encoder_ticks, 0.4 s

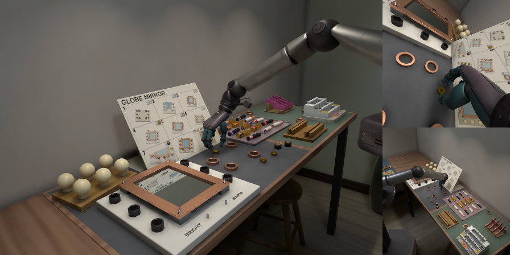R joints -12 77 32 52 7 49 -88, 579 381 37, 0 0 -100, -22 97 0, 32, tips 15 23 124, 23 71 126, 6 71 125, -10 40 66, -21 39 60. Torso joints 732. Base. Camera -368 701 436, 93 -22 -31, -25 -97 -6
1909,2924,2415,2644,2131,2601,1042,32,15,23,124,23,71,126,6,71,125,-10,40,66,-21,39,60,732,0,0,2048

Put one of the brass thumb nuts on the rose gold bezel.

1903,2946,2414,2624,2129,2599,1035,32,15,24,124,23,71,126,6,70,125,-10,40,66,-21,39,60,732,0,0,2048
